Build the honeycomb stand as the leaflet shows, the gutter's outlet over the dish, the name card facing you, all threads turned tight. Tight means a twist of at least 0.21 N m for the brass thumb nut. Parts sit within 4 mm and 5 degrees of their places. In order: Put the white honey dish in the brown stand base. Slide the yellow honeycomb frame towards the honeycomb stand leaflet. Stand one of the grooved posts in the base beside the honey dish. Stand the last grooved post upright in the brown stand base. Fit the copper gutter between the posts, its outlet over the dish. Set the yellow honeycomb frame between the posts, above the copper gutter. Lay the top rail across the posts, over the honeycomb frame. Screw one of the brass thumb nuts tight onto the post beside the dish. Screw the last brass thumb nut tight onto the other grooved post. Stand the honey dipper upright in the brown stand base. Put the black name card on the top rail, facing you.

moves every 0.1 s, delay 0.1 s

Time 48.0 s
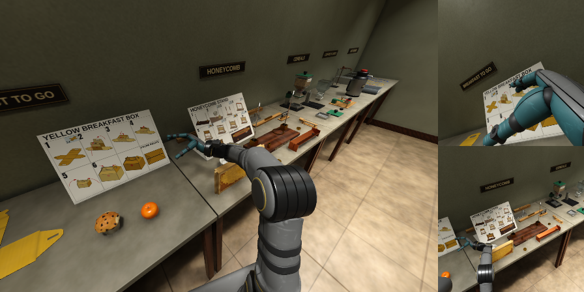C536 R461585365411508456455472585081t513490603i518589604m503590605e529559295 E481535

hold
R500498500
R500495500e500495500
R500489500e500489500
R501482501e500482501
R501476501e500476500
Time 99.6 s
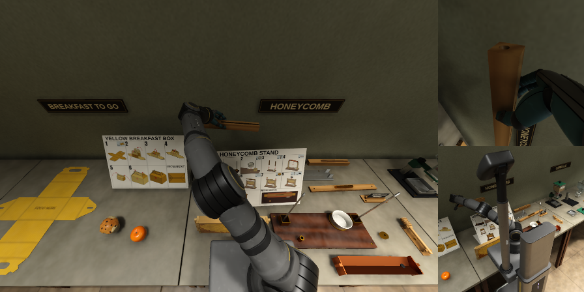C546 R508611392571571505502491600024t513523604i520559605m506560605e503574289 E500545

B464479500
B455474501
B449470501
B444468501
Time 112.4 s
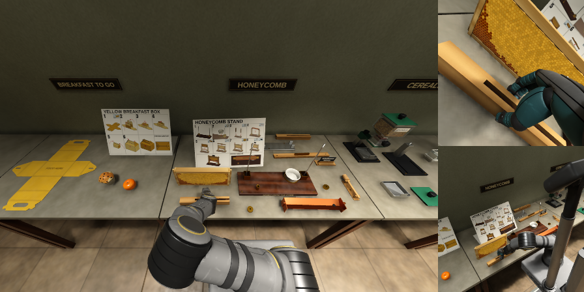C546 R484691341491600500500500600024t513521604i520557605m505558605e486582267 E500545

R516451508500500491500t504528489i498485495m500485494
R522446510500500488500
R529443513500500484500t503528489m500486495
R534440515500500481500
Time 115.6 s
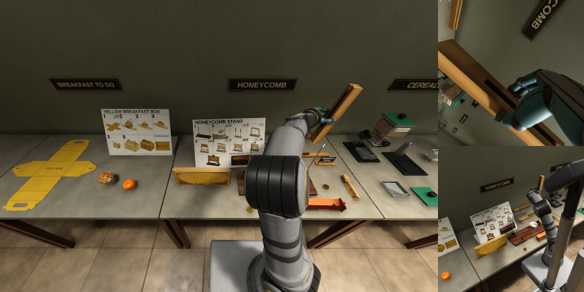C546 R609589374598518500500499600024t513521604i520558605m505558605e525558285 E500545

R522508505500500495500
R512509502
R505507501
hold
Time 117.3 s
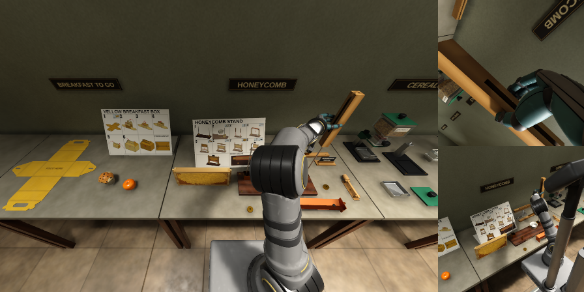C546 R620597376600508502498501600024t513521604i520558605m505558605e529561292 E500545

hold
hold
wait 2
R500507500
R500515500t501527490i498485495
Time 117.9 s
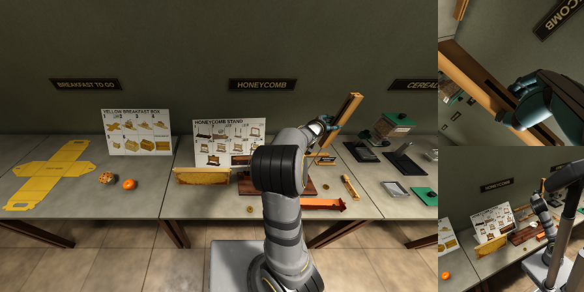C546 R620598376600508502498501600024t513521604i520558605m505558605e529561293 E500545

R500528500
R500538500e499512518
R501546500e499516523
R501549500e499519525
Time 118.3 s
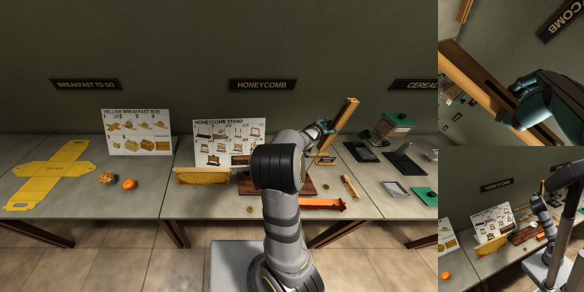C546 R620605376600508502498501600024t513521604i520557605m505558605e530563296 E500545

R501550500e500521525
R501550500e500523525
R500550500
R500550500
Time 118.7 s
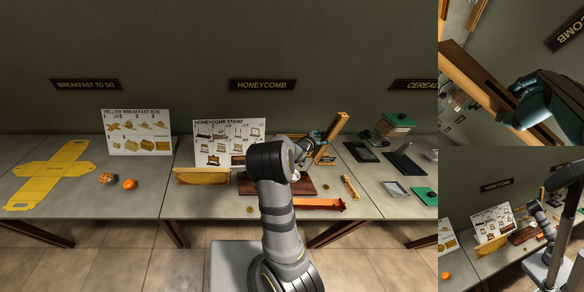C546 R621621376600507502498501600024t512521604i520557605m505558605e529570303 E500545

R500551499
R500551499500500500500
R500550499
R500548500e501533521
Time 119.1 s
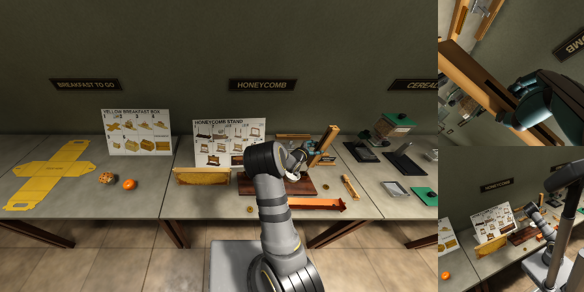C546 R620637376600507502498501600024t512521604i520557605m505558605e530578311 E500545

R501542500
R501536500
R500531500
R500527499
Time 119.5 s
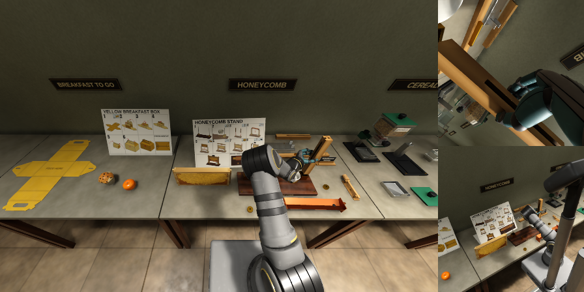C546 R620651376600507502498501600024t512521604i520557605m505558605e531588317 E500545

R500526500
R500525499
R501521499
R500516500
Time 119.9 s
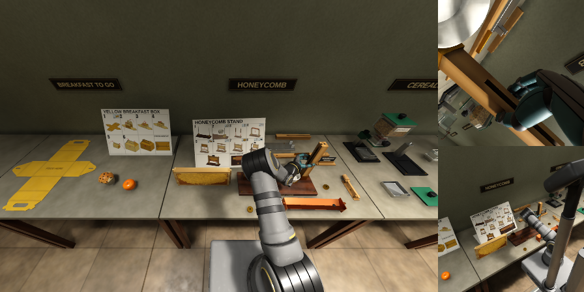C546 R620659376600507502498501600024t512521604i520557605m505558605e532594320 E500545

hold
hold
hold
hold
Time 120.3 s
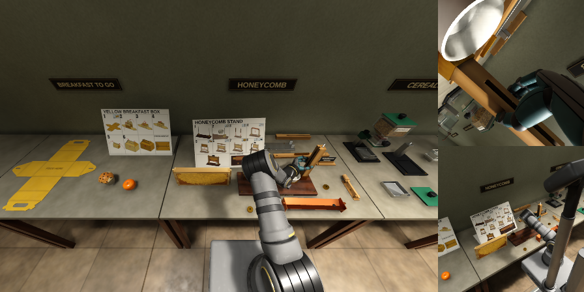C546 R620663376600507502498501600024t512521604i520557605m505558605e532597321 E500545

Rt501515496i499492498m500493498
Rt501500500i500499500m500499500
Rt500499500i500501500m500501500
Rt500499500i500502500m500502500
Rt500499500i500502500m500502500
Rt500498500i500503500m500503500
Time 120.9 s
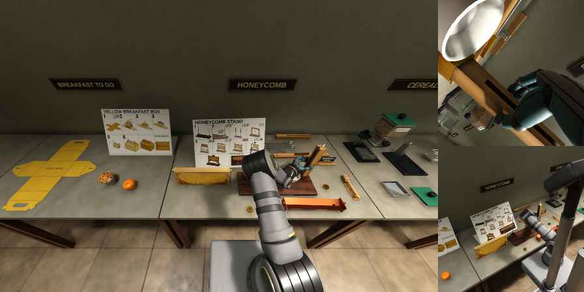C546 R620663376600507502498501600029t513518604i520560605m505560606e532597321 E500545

Rt500491500i500508500m500508500
Rt500492500
Rt500494500i500505500
Rt500498500
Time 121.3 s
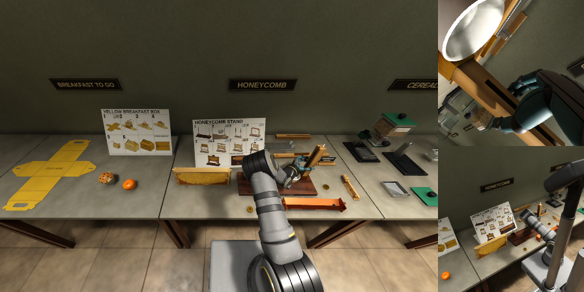C546 R620663376600507502498501600043t512512605i520567606m505567606e532597321 E500545

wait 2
R499500500
R496500500
R490499500
R483498500
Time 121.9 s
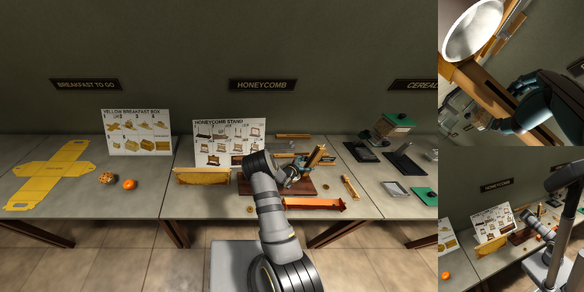C546 R620663376600507502498501600045t512510605i520568606m505568606e532597321 E500545

R477495501500500502500t500497500i500504500m500504500
R471492502500500505500
R468487505500500509500e485475486
R467482507500500513500
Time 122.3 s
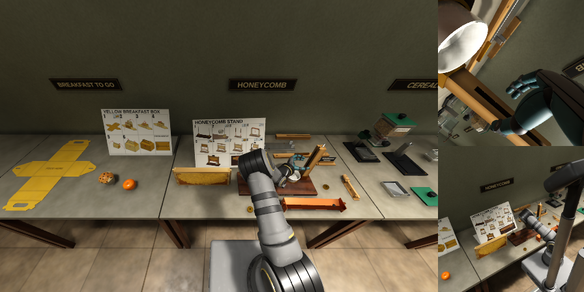C546 R612662377599510502498501600050t512508605i520571606m505571606e529594320 E500545

R467477510500500517500
R469472513500500520500
R470470515500501522500
R472469516500501523500
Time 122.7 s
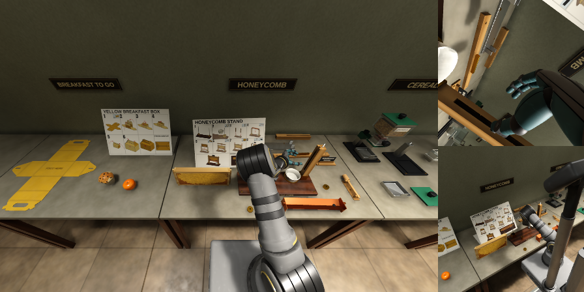C546 R602655380596528502498500600051t512508605i520571606m505572606e526582313 E500545

R474470515500501522500
R478474513500500520500
R482479511500500516500
R487484508500500512500
